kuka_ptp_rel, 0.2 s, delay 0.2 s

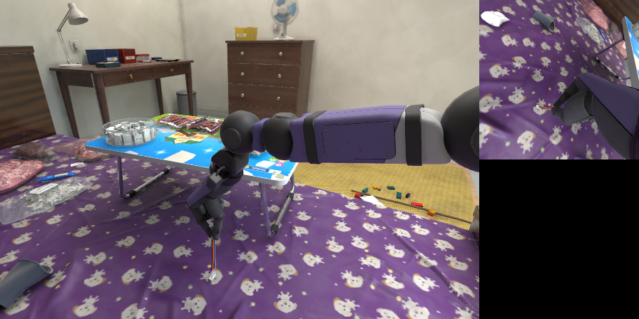R joints 32 10 76 -7 -64 1, 427 -231 119, -22 13 -97, 87 -43 -25, 0, tips 16 42 123, 17 53 120, 7 33 71, -8 29 64, -17 31 56. Torso joints 181. Base. Camera 351 241 494, 4 -92 -40, -100 -4 -1

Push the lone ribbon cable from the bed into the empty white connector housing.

PTP_REL {A1 -0.08, A2 0.07, A3 -0.46, A4 0.13, A5 0.38, A6 -0.06}
